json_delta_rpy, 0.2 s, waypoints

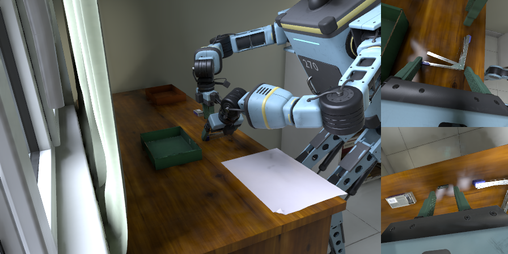R 523 -111 19, -5 -1 -100, -17 99 0, 42. L 538 58 19, 11 -64 -77, -99 -16 0, 100. Base. Camera 836 1077 492, -18 -91 -38, -97 22 -6

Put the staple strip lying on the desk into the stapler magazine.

{"right": {"position": {"x": 1.3, "y": 1.2, "z": -1.4}, "rotation": {"roll": -1.8, "pitch": 11.9, "yaw": -0.2}}, "left": {"rotation": {"roll": -0.1, "pitch": 0.0, "yaw": 0.0}, "grip": 0.82}, "base": {"forward": 0.0, "left": 0.1, "turn_left": 0.0}}
